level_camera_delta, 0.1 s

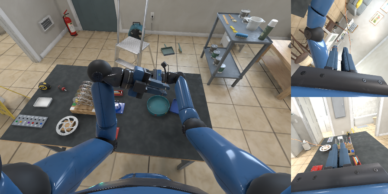R -28 549 547, -100 4 7, 7 0 100, 8. L 67 356 294, 94 35 -3, 33 -85 41, 15. Base. Camera 1642, 0 81 59, 100 0 0

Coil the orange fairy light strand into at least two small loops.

R489527459500500500492 L510474537500500500501 B500500500
